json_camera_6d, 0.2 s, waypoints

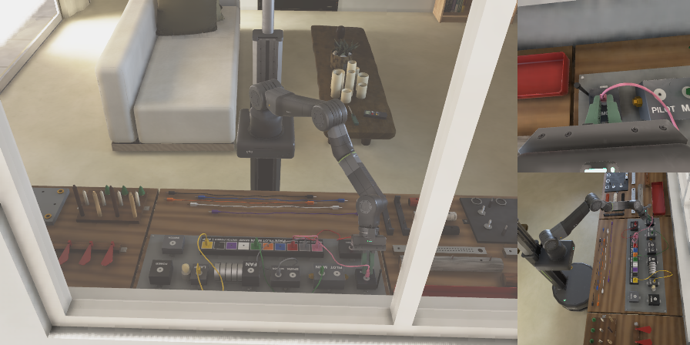R 373 336 1750, -2 100 6, -100 -2 2, 11. Base. Camera 1422, 0 -78 -63
{"arm": {"position": [0.373, 0.336, 1.750], "rotation": [-0.017, 0.059, -0.998, -1.000, -0.019, 0.016], "gripper": 0.011}, "base": [0.000, 0.000, 0.000]}

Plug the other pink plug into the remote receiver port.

{"arm": {"position": [0.372, 0.342, 1.756], "rotation": [-0.018, 0.068, -0.998, -1.000, -0.021, 0.016], "gripper": 0.000}, "base": [0.000, 0.000, 0.000]}
